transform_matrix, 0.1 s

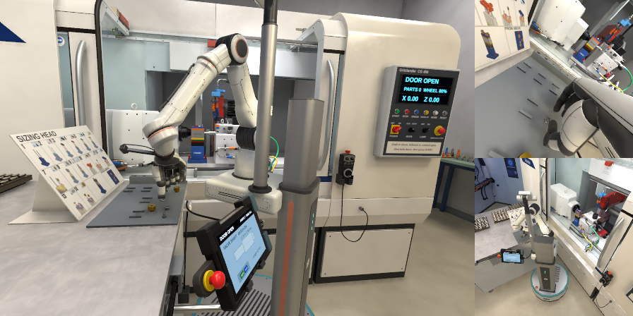R 257 332 948, 1 -3 -100, 62 -78 3, 10, tips 24 44 152, 25 89 154, 9 61 102, -14 57 91, -30 56 82. Base. Camera -393 911 1273, 49 -85 -20, -86 -51 4
matrix: 0.784 0.620 0.012 0.257 0.620 -0.784 -0.027 0.332 -0.007 0.029 -1.000 0.948; gripper: 0.010; thumb: 0.024 0.044 0.152; index: 0.025 0.089 0.154; middle: 0.009 0.061 0.102; ring: -0.014 0.057 0.091; little: -0.030 0.056 0.082
base: 0.000 0.000 0.000

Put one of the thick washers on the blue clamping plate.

matrix: 0.783 0.622 0.026 0.256 0.622 -0.782 -0.033 0.332 -0.001 0.042 -0.999 0.947; gripper: 0.011; thumb: 0.024 0.042 0.153; index: 0.025 0.090 0.155; middle: 0.009 0.062 0.104; ring: -0.014 0.058 0.092; little: -0.030 0.056 0.084
